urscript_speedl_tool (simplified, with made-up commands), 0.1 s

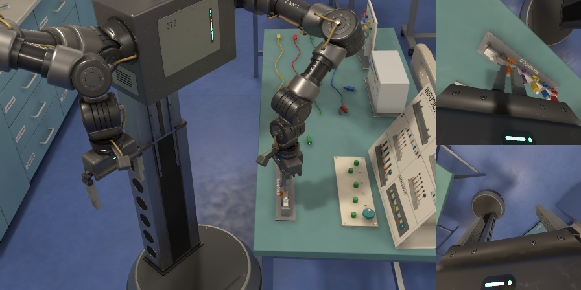R -269 796 874, 0 100 0, -71 0 -71, 110. L 138 1067 1156, 0 100 0, -32 0 95, 13. Camera 1138, -4 62 79, 100 6 0

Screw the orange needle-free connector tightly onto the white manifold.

right: speedl(in_tool([0.000, 0.000, 0.000, 0.00, 0.00, 0.00]), a=5)
right: rq_move(0)
left: speedl(in_tool([0.000, 0.000, 0.000, 0.01, 0.03, 1.04]), a=5)
left: rq_move(255)
